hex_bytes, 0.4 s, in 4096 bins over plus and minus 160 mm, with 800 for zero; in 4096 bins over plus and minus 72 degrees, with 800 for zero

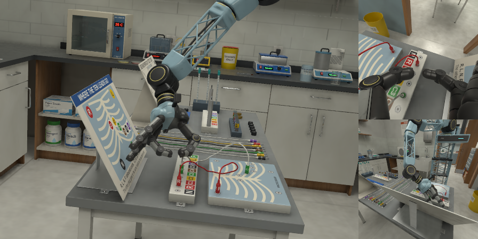R 27 399 1204, 21 63 -75, -96 0 -27, 16, tips 0 -21 158, 30 125 157, 0 19 160, -30 124 157. Camera 1298, 2 24 97, 100 -9 0

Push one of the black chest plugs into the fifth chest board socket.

8277AB7927CF7E181FD908007D47FC8008008008008357FF800800800
